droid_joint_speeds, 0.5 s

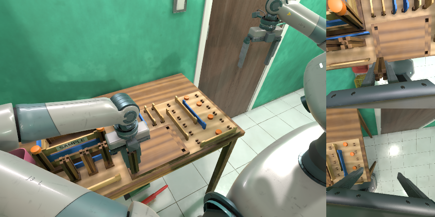R joints 106 72 -81 102 -80 112 -126, 506 -499 264, 0 0 -100, -37 -93 0, 128. L joints 115 43 -116 136 97 -71 82, 429 192 107, 0 0 -100, -9 -100 0, 30. Torso joints 628. Camera 61 303 713, 62 -40 -68, -54 -84 1

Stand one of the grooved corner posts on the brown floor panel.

[0.00, 0.00, 0.00, 0.00, 0.00, 0.00, 0.00, 0.00, -0.05, -0.01, -0.02, 0.00, -0.07, 0.02, 0.02, 1.00, 0.000]
